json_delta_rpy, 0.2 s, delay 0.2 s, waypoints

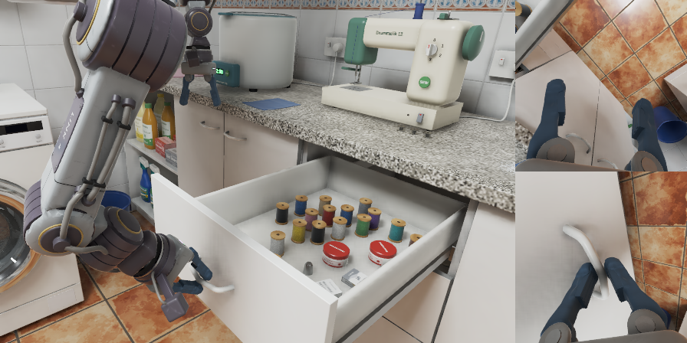R 28 -369 73, 70 0 -72, -72 0 -70, 9. L 261 -16 266, -5 -11 -99, -57 82 -6, 72. Base. Camera -209 -763 455, 61 68 -39, 76 -65 4

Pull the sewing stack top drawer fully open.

{"right": {"position": {"x": -13.0, "y": 0.2, "z": -1.9}, "rotation": {"roll": -0.1, "pitch": 0.5, "yaw": 0.0}, "grip": 0.00}, "left": {"position": {"x": -0.5, "y": 0.2, "z": 0.0}}, "base": {"forward": -0.3, "left": 0.2, "turn_left": 0.0}}
